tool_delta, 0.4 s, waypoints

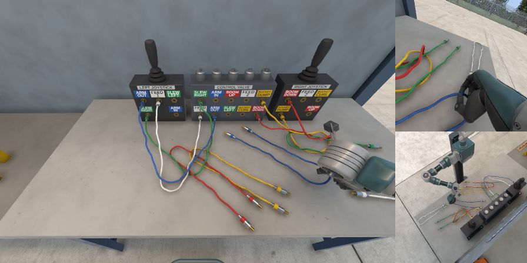R 436 485 251, 2 95 30, 99 2 -13, 0, tips 19 36 106, 19 52 108, 6 45 63, -11 43 56, -22 42 51. Base. Head 0 47. Camera 519, 0 73 68, 100 0 0

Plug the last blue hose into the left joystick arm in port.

R486517519500496500500t500514492i502486491m500500501r500500500l501500501
